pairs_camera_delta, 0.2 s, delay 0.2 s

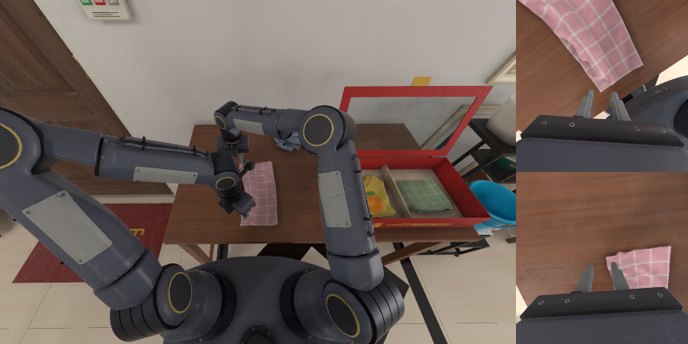R -89 -47 773, 0 55 83, 100 -1 1, 32. L -53 124 613, 12 57 81, 77 46 -44, 32. Base. Head 0 54. Camera 650, 0 -58 -81

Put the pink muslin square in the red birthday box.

R: position x=+21 y=-10 z=-17 rotation rx=-0.5 ry=-5.8 rz=-6.7 | L: position x=-3 y=-2 z=-1 rotation rx=+0.5 ry=+3.0 rz=+4.5 | base forward=+0 left=+0 turn_left=+0.0 | head pan=+0.1 tilt=+0.0
